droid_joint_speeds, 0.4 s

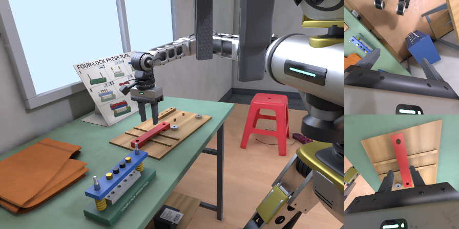R joints 106 73 -111 105 -87 84 -14, 409 -372 87, 0 0 -100, 70 -71 0, 45. L joints 153 37 -118 95 138 -101 50, 361 180 382, 0 0 -100, 0 100 0, 110. Torso joints 329. Base. Camera 462 421 424, -16 -91 -38, -98 20 -7

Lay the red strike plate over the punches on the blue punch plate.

[-0.07, 0.05, -0.02, -0.02, -0.04, -0.08, -0.04, 0.59, 0.00, 0.00, 0.00, 0.00, 0.00, 0.00, 0.00, 0.00, 0.000, 0.000, 0.000, 0.000]
